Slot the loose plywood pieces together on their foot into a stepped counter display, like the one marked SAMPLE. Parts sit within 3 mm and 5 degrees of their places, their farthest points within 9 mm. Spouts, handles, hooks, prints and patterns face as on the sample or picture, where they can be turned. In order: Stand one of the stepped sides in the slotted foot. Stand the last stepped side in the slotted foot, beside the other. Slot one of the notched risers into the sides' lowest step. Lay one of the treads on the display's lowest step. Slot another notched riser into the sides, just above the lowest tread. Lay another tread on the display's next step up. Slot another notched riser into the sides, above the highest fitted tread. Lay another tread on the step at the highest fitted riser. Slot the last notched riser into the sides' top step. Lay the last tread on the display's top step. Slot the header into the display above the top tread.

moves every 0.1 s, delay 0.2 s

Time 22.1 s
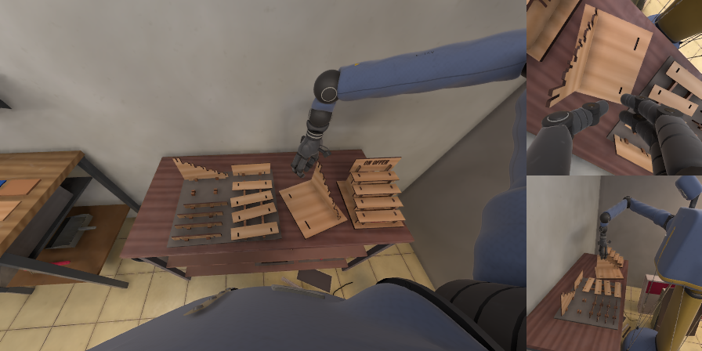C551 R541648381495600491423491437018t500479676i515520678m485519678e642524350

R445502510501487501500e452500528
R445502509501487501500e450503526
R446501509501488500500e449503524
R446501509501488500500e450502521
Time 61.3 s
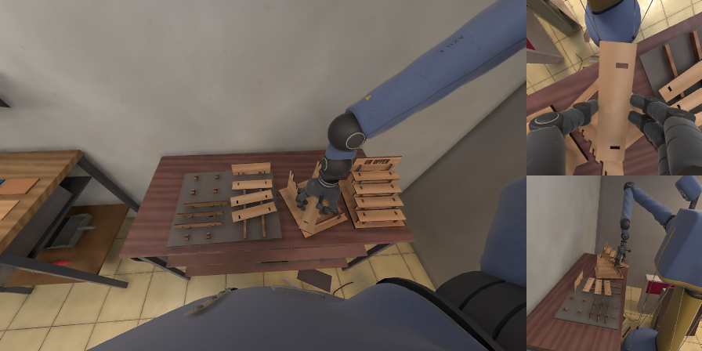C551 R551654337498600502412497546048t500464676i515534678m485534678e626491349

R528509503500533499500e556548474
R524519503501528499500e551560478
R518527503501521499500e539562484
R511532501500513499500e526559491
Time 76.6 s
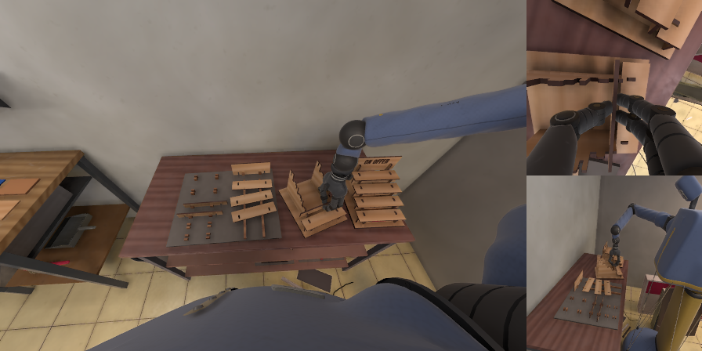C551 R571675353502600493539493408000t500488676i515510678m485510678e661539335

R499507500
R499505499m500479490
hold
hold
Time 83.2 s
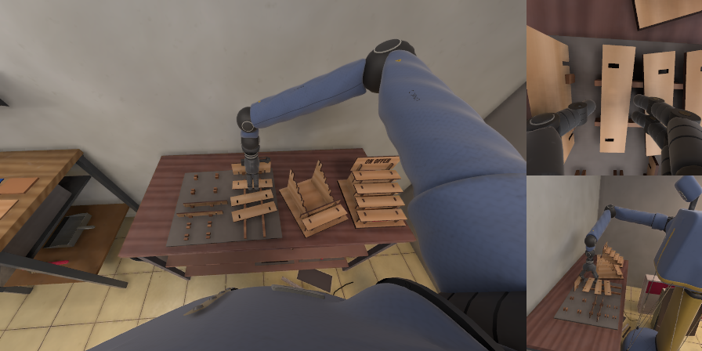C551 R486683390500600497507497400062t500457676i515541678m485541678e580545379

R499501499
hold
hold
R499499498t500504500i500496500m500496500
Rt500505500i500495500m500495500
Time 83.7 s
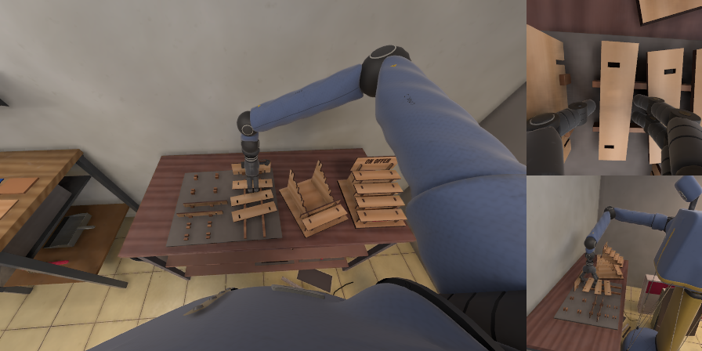C551 R486686390500600497508497400062t500457676i515541678m485541678e579547379

R499499498i500495500m500495500
R499499498t500505500i500495500m500495500
Rt500505500i500495500m500495500
Rt500500501i500495500m500495500
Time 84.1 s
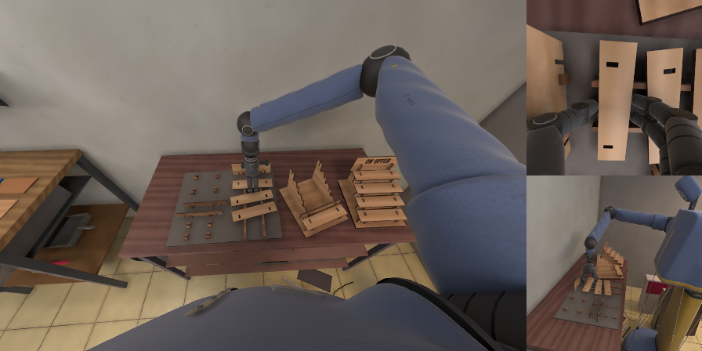C551 R486686389500600498507498400052t500462676i515536678m485536678e580547379

Rt500503499i500497499m500497499
Rt500509497i500494498m500494498
Rt500515496i500491497m500491497
R499497499i500490498m500490498
R499491499t500514497
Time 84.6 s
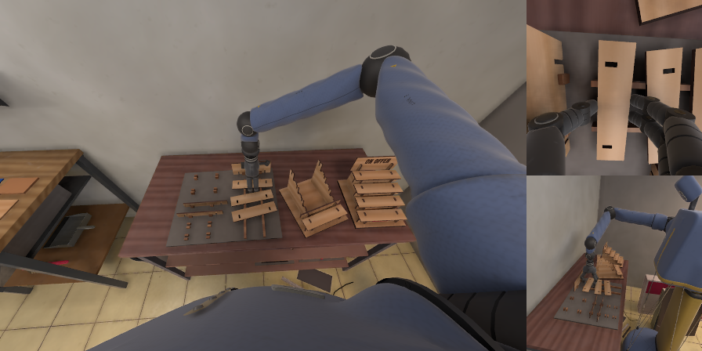C551 R486686389500600498508498400049t500463676i515534678m485534678e580547379

R500483499
R501470498i500489498m500489498
R502457497e506471497
R504448496500499500500
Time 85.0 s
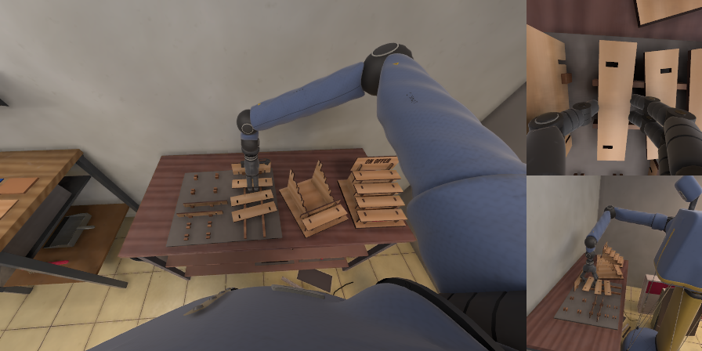C551 R486683389500600498508498400048t500464676i515534678m485535678e580545379

R508444495
R515445492499498499500
R520447489499497499500e526464488
R528454485500497499500
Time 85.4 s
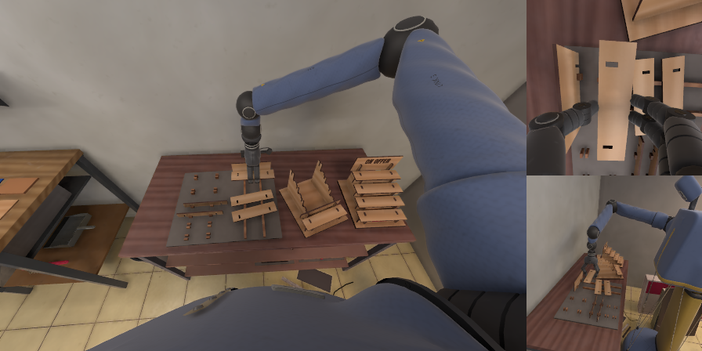C551 R488663388499600498508498400048t500464676i515534678m485534678e586531377

R535460481500496500500
R542471478499495500500
R548481476499494499500e549486478
R550491475499494499500e548493477
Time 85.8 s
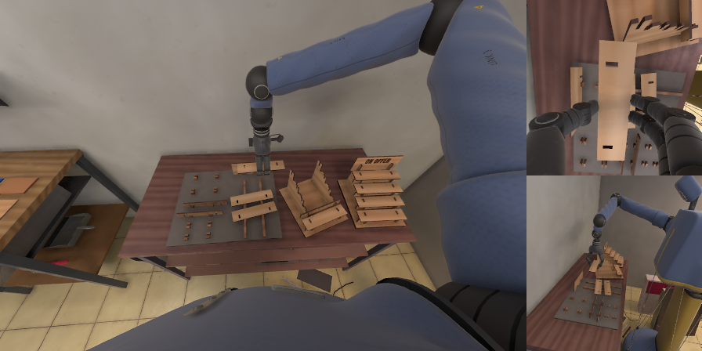C551 R500643383500600499513499401048t500464676i515534678m485534678e600517371

R550496475499494499500e550499476
R551500474499494499500e551503474
R550501474499494500500e552504470
R550503475499494500500e550507468
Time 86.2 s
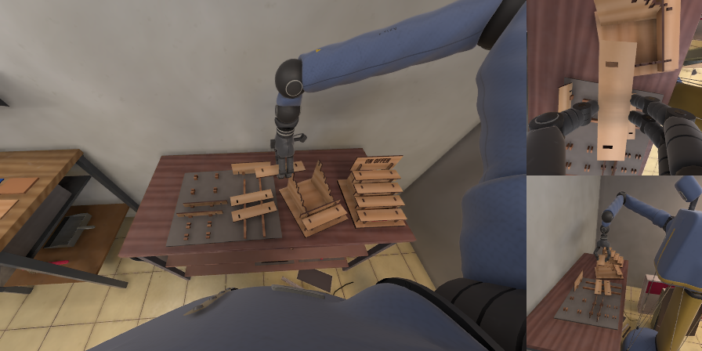C551 R521638373500600498522499402048t500464676i515534678m485534678e621514361

R550506475500494499500e549510467
R548512475500494499500e547514467
R546519476500495499500e545519467
R541529479499495499500e538525472
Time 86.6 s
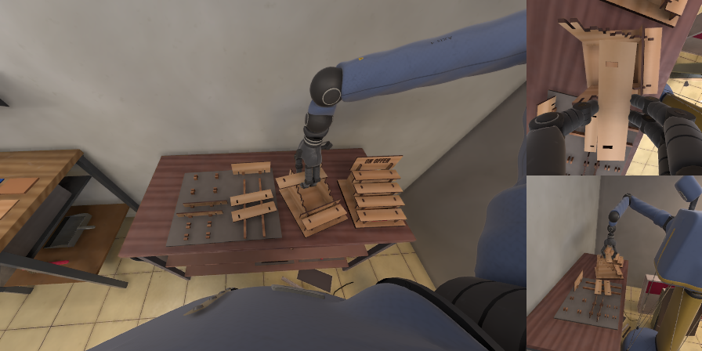C551 R542640363500600498530499405048t500464676i515534678m485534678e642516348

R534538482499496499500e531529478
R524543488500497499500e520530487
R514543492e511527495
R506535495
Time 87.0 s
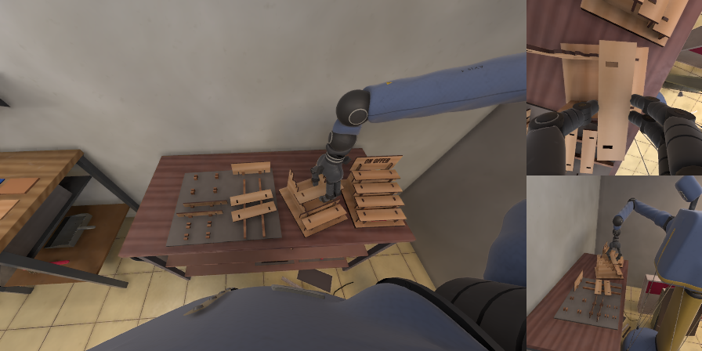C551 R560653355500600498537498407048t500464676i515534678m485534678e657525337

R501523498
R500512499
R499506498
hold
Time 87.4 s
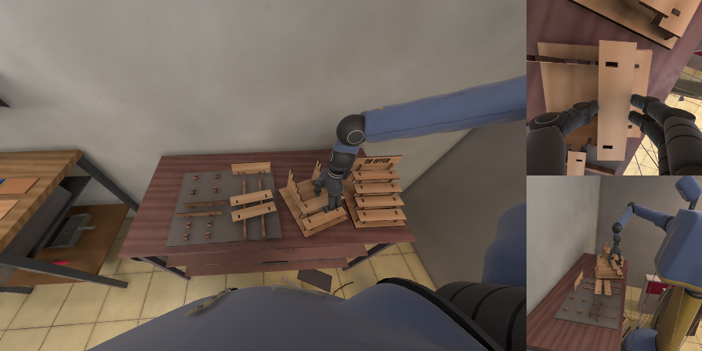C551 R564668353501600498539498408048t500464676i515534678m485534678e659535337

R499499499
hold
hold
hold
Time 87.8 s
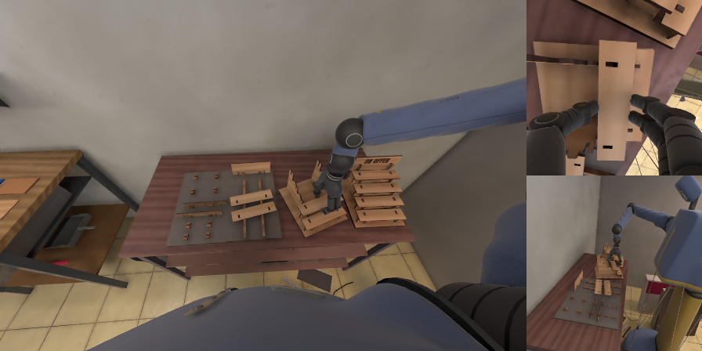C551 R565670353501600498538498408048t500464676i515534678m485534678e659536337

R499500501
R498501502500499501500
R498500502
R499500501499500500500
R499500500
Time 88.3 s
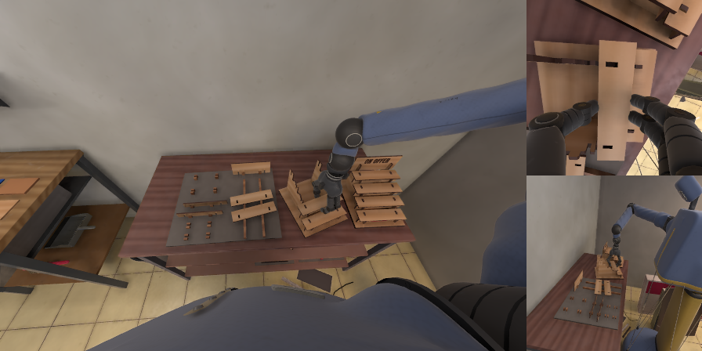C551 R564671354500600498539498408048t500464676i515534678m485534678e659537337

R498501499
R499502498
R499503498
R499504499
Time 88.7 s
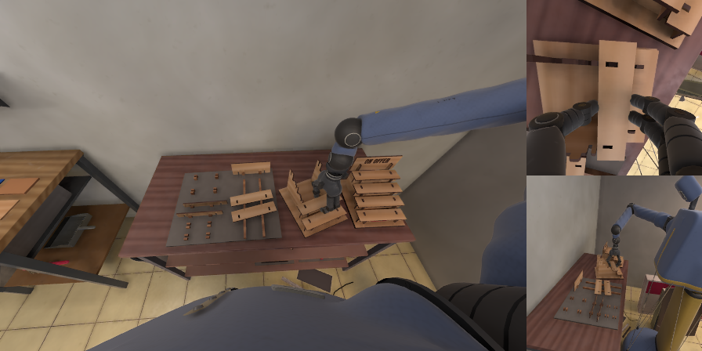C551 R564671354500600497539497408048t500464676i515534678m485534678e658537338

R499505500
R500503499
hold
hold
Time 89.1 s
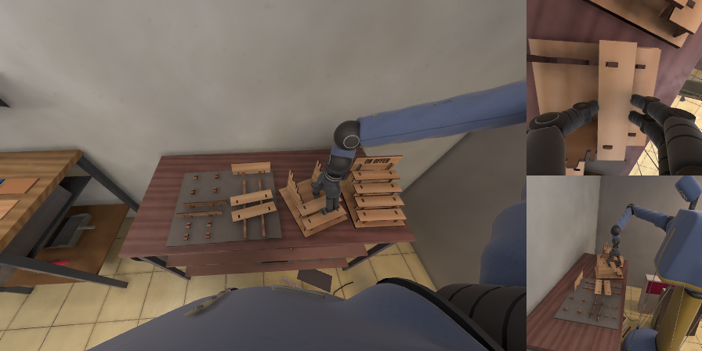C551 R564674354500600497539497408048t500464676i515534678m485534678e658539338

R499499499
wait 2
Rt500507499i500495499m500494499
R499498499t500500499i500499500m500499500
Rt500499500i500502500m500502500
Rt500498500i500503500m500503500
Rt500497500i500504500m500504500
Rt500494500i500506500m500506500
Rt500495500
